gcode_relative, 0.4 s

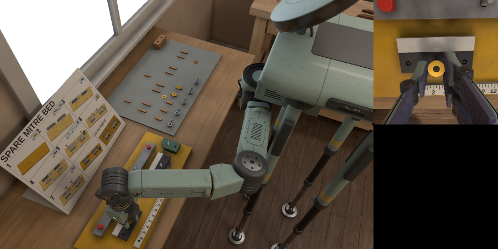R 463 552 68, 1 0 -100, -2 -100 0, 19. Base. Camera 160 802 1007, 24 -57 -79, -92 -40 1

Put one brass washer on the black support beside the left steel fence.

G91 G1 X0.0 Y0.4 Z-5.8 A0.0 B0.0 C0.0 S0.0
